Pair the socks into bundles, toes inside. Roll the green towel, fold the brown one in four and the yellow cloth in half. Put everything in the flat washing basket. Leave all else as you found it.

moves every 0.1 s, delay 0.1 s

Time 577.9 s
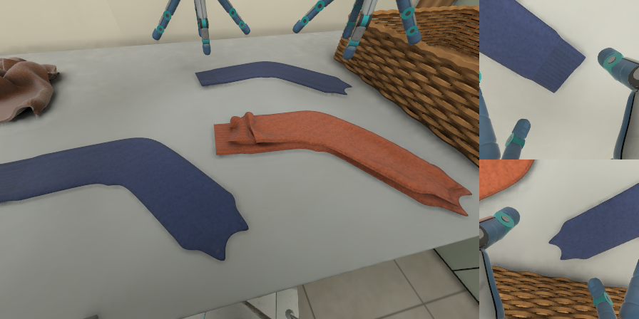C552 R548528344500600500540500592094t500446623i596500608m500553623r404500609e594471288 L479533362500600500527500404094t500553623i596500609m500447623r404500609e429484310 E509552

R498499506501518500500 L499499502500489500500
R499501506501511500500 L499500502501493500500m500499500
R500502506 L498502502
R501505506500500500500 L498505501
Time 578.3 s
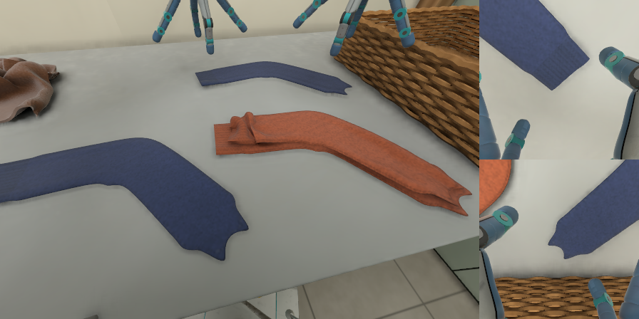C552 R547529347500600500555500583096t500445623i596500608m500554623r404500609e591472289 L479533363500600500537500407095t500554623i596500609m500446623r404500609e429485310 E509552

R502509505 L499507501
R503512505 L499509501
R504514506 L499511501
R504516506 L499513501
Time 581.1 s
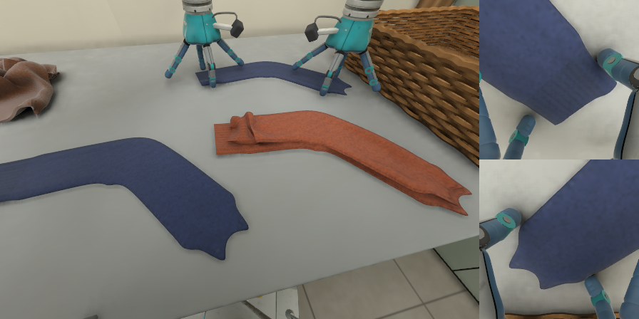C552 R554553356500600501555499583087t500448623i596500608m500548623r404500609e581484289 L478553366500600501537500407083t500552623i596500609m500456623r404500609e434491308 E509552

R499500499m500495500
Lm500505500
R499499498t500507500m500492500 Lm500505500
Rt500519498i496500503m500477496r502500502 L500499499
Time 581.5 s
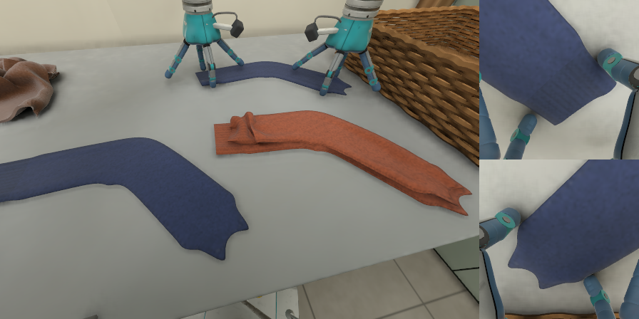C552 R554553356500600501555499583083t500449623i596500608m500545623r404500609e581484289 L478553365500600501537500407081t500553623i596500609m500458622r404500609e434491308 E509552

Rt500529495i495500504m500464489r505500504 Lm500505501
Rt500530492i495500504m500462485r507500505 Lm500505501
Rt500525491i495500504m500471486r506500504
Rt500518494i495500504m500482493r505500504 L500500498m500505500
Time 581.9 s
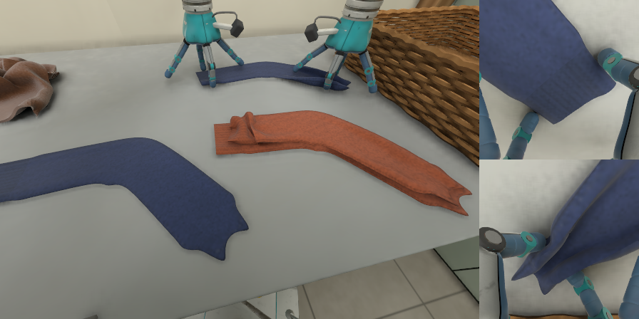C552 R554553355500600500555500583017t500479617i591500612m500509612r410500613e581484289 L478553365500600501537501407079t500553623i596500609m500461623r404500609e434491308 E509552

Rt500512497i494500504m500490499r506500504 Lm500505500
Rt500509498i494500504m500492500 Lm500505500
Rt500513495i494500504m500488496r506500504 Lm500505500
Rt500516493i494500503m500486493r506500503 Lm500505500
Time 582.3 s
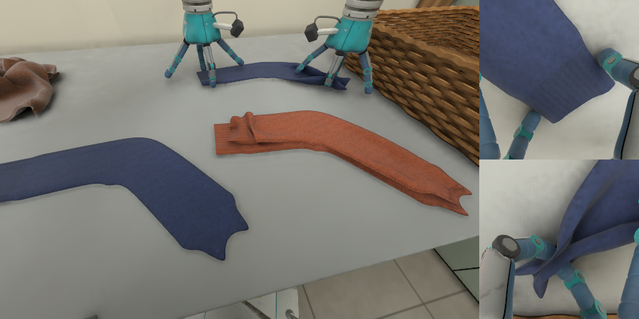C552 R554553355500600500555500583000t500487618i585500617m500500612r416500617e581484289 L478553365500600501537501407076t500553623i596500609m500464623r404500609e434491308 E509552

Rt500519491i494500503m500484491r506500503 Lm500505500
Rt500520489i494500503m500482489 Lm500505500
Rt500522487i495500502m500480487r504500502 Lm500505500
Rt500523486i496500502m500479485 Lm500505500
Rt500524484m500478483 Lm500505500
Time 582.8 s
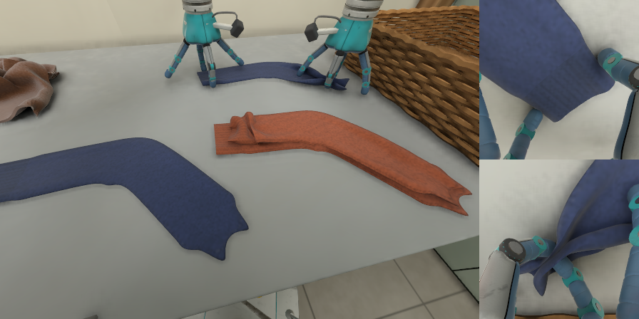C552 R554553355500600500555500583000t500487623i577500621m500500616r423500621e581484289 L478553365500600501537501407072t500553623i596500609m500468623r404500609e434491308 E509552

R500500499t500525483m500477481 Lm500505500
Lm500505500
Lm500505500
Lm500505500
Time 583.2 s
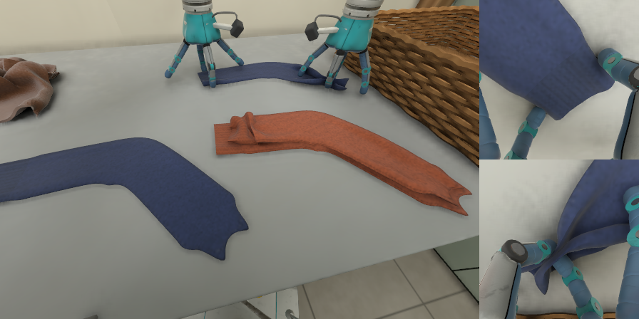C552 R554553355500600500555500583000t500488623i576500622m500501618r424500622e581484289 L478553365500600501537501407068t500553623i596500609m500472623r404500609e434491308 E509552

Rm500476479 Lm500505500
Lm500505500
hold
Lm500504500
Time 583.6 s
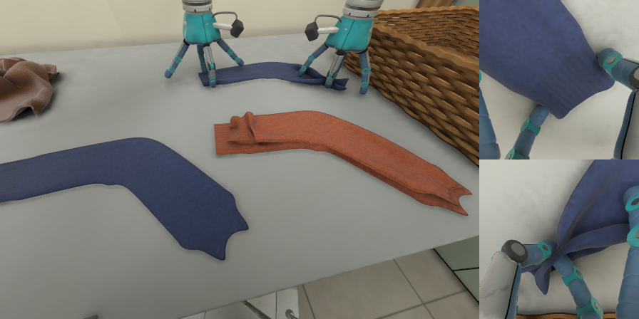C552 R554553355500600500555500583000t500488623i576500622m500501618r424500622e581484289 L478553365500600501537501407063t500553623i596500609m500477623r404500609e434491308 E509552

Lm500504500
Lm500504500
L500499498m500504500
L500498498m500504500
Lm500504500
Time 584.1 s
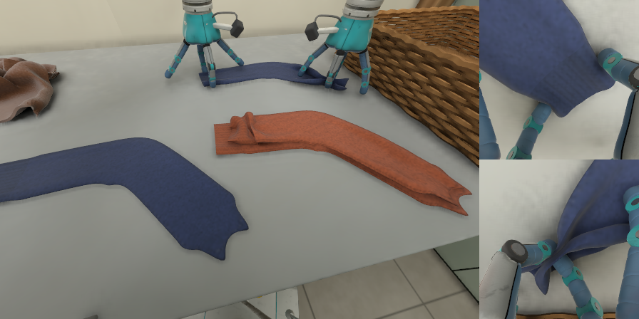C552 R554553355500600500555500583000t500488623i576500622m500501618r424500622e581484289 L478553365500600501537500407059t500553623i596500609m500480623r404500609e434491308 E509552

L500498499m500504500
Lm500504500
Lm500504500
Lm500504500
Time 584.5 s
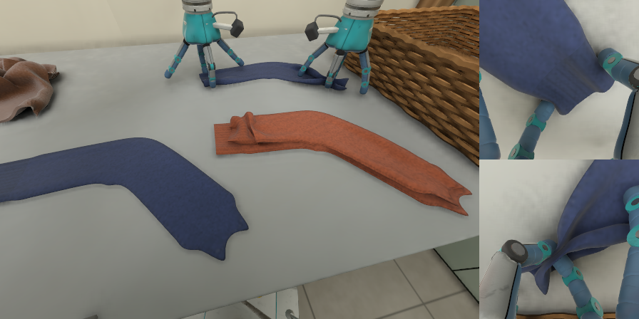C552 R554553355500600500555500583000t500488623i576500622m500501618r424500622e581484289 L478553365500600500537500407055t500553623i596500609m500485623r404500609e433491308 E509552

Lm500504500
Lm500505500
Lm500505500
Lm500505500
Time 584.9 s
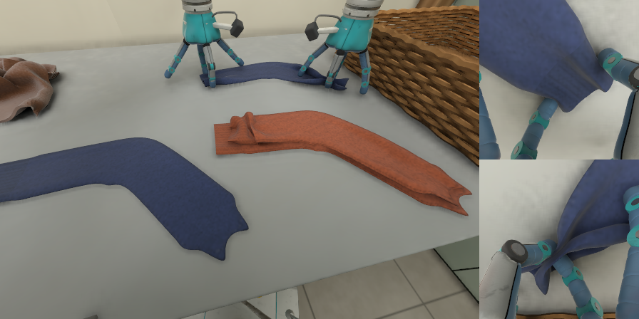C552 R554553355500600500555500583000t500488623i576500622m500501618r424500622e581484289 L478553365500600500537500407051t500553623i596500609m500489623r404500609e433491308 E509552

Lm500505500
Lm500505500
Lm500506502
Lm500506502
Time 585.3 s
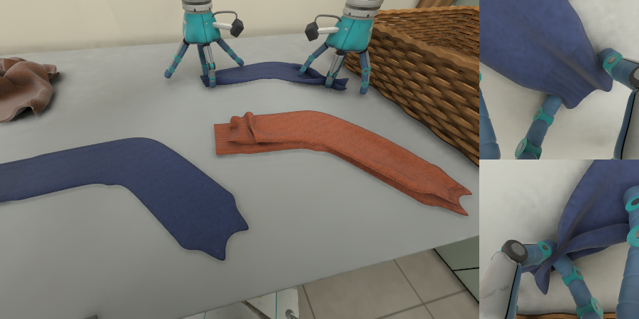C552 R554553355500600500555500583000t500488623i576500622m500501618r424500622e581484289 L478553365500600500537500407045t500553623i596500609m500495624r404500609e433491308 E509552

Lt500496500m500506500
Lt500485499i499500501m500515487r501500501
Lt500474497i496500503m500528475r504500503
Lt500470493i493500505m500533471r507500505
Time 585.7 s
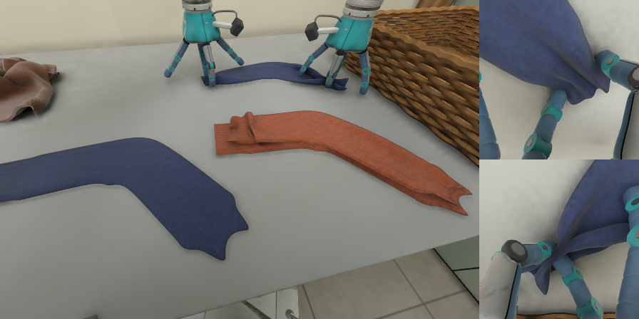C552 R554553355500600500555500583000t500488623i576500622m500501618r424500622e581484289 L478553365500600500537500407022t500544623i596500609m500509619r404500609e433491308 E509552

Lt500477492i495500504m500522483r505500504
Lt500483493i495500504m500512491r505500504
Lt500481493i494500504m500511490r506500504
Lt500480492m500510489
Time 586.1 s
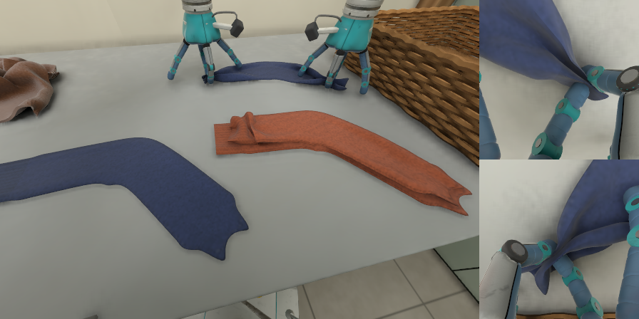C552 R554553355500600500555500583000t500488623i576500622m500501618r424500622e581484289 L478553365500600500537500407000t500533622i589500614m500524609r411500614e433491308 E509552

Li494500504m500509490r506500504
Li494500503r506500503
Lt500481492i494500503r506500503
Li494500503r506500503
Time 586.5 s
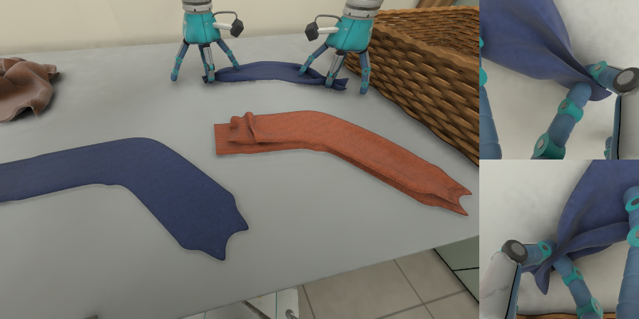C552 R554553355500600500555500583000t500488623i576500622m500501618r424500622e581484289 L478553365500600500537500407000t500533622i582500619m500525609r419500619e433491308 E509552

Li495500503r505500503
Lr504500502
hold
hold
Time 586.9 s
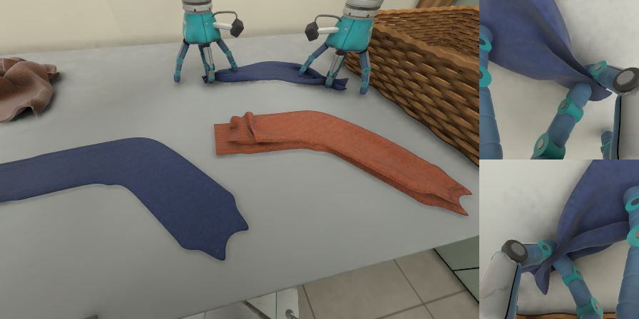C552 R554553355500600500555500583000t500488623i576500622m500501618r424500622e581484289 L478553365500600500537500407000t500533622i577500622m500525609r424500622e433491308 E509552

R500494499e502494502 L501493501i499500500
R499488499 L501487502
R498484498 L501483502
R496482497 L501483501
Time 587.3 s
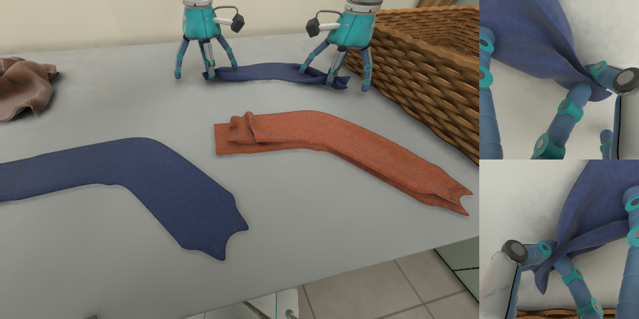C552 R554550355500600500555500583000t500488623i575500622m500501618r424500622e582481290 L478549366500600500537500407000t500533622i575500622m500525609r425500622e433489309 E509552

R497481498 L501483501
R496482498 L501483501
R495481497 L500482500
R495480496 L500481499
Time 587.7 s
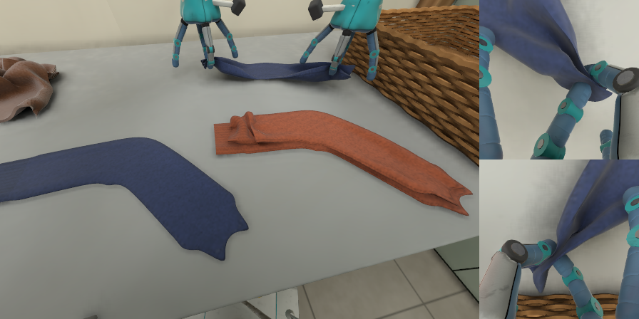C552 R552544354500600500555500583000t500488623i575500622m500501618r424500622e584478290 L479543366500600500537500407000t500533622i576500622m500525609r425500622e433487310 E509552

R494480495 L498480497
R492480494 L495479496
R491478491 L491479494
R489477488 L488478492
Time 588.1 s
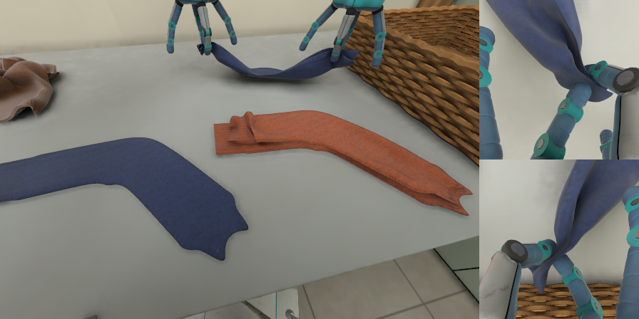C552 R549534352500600500555500584000t500488623i575500622m500501618r424500622e587473290 L477534365500600500537500407000t500533622i576500622m500525609r425500622e429484311 E509552

R487477486 L485478489
R485477485 L482477488e474492500
R484476483 L479476487e473492499
R485477483 L480476486
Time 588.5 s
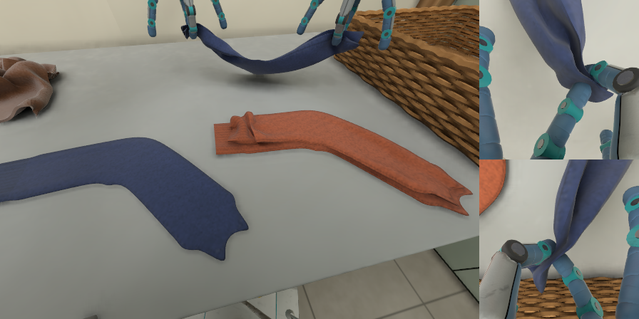C552 R544526347500600500555500584000t500488623i575500622m500501618r424500622e589470290 L471526362500600501537500407000t500533622i576500622m500525609r425500622e421482311 E509552

R491485489 L487485490499500500500
R496494496
hold
L500498500
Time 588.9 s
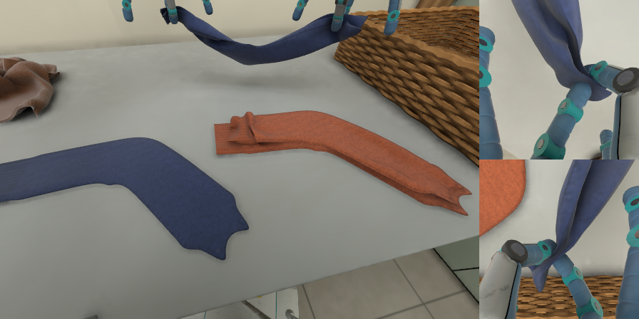C552 R540520343500600500555500583000t500488623i575500622m500501618r424500622e590468290 L466520358500600500537500407000t500533622i576500622m500525609r425500622e414480310 E509552

R500498499
hold
hold
hold
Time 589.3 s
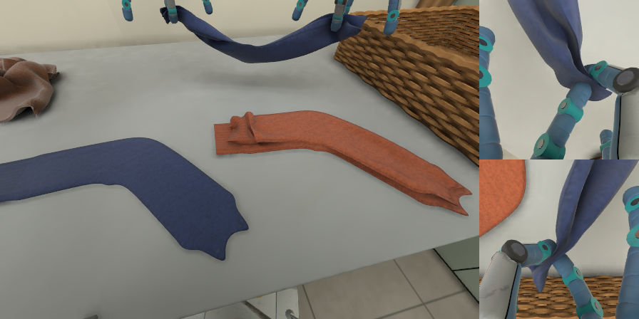C552 R540520343500600500555500584000t500488623i575500622m500501618r424500622e590468290 L466520358500600500537500407000t500533622i576500622m500525609r425500622e414480310 E509552

hold
hold
hold
hold
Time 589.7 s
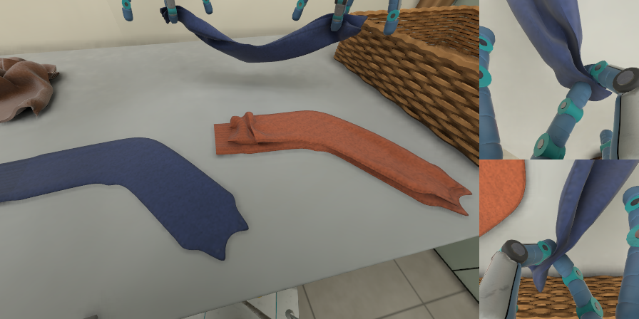C552 R540520343500600500555500584000t500488623i575500622m500501618r424500622e590468290 L466520358500600500537500407000t500533622i576500622m500525609r425500622e414480310 E509552

hold
hold
hold
hold
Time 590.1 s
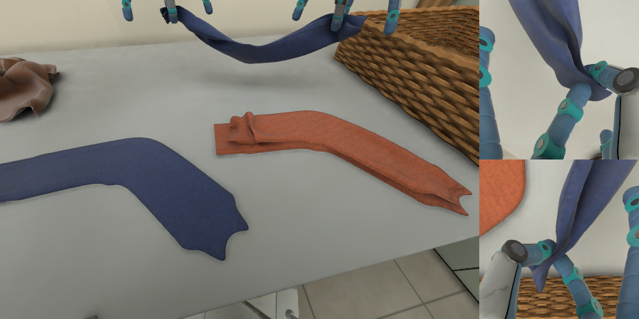C552 R540520343500600500555500584000t500488623i575500622m500501618r424500622e590468290 L466520358500600500537500407000t500533622i576500622m500525609r425500622e414480310 E509552

hold
hold
E502500
E517500
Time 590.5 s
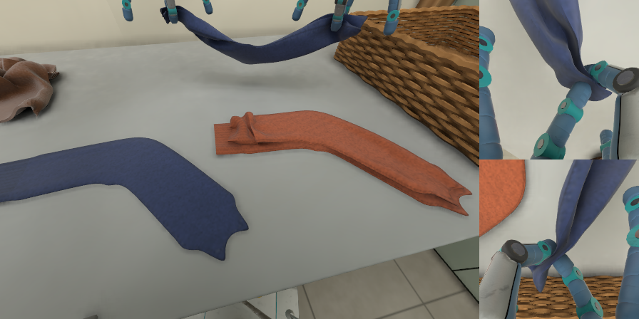C552 R540520343500600500555500583000t500488623i575500622m500501618r424500622e590468290 L466520358500600500537500407000t500533622i576500622m500525609r425500622e414480310 E509552

E544500
E573500
E589500
E584500
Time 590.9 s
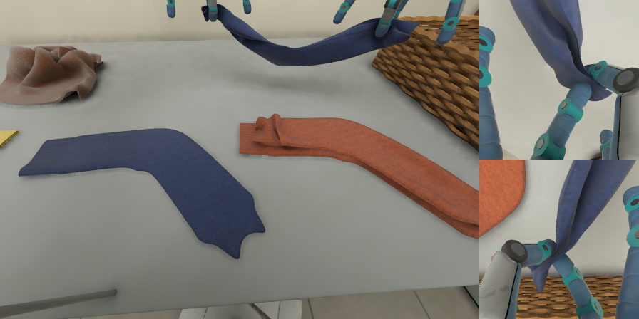C552 R566520329500600500574500567000t500488623i575500622m500501618r424500622e601468265 L498520362500600500513500401000t500533622i576500622m500525609r425500622e436480329 E523552

E557500
hold
hold
hold
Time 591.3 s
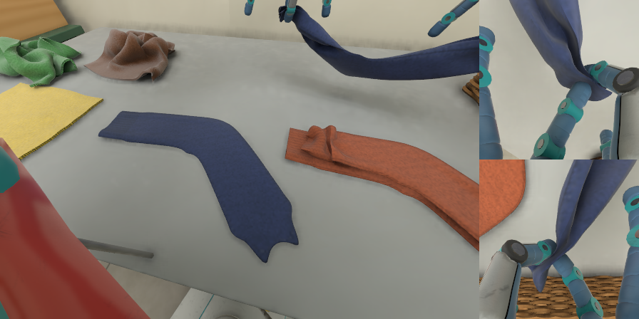C552 R584520315500600500585500552000t500488623i575500622m500501618r424500622e606468245 L523520360500600500493500400000t500533622i576500622m500525609r425500622e455480339 E534552

hold
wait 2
R478498491e501497499 L480498493e477499505
R458498483500501500500 L461499486500501500500e455499508
R449498480 L452499484e450497507
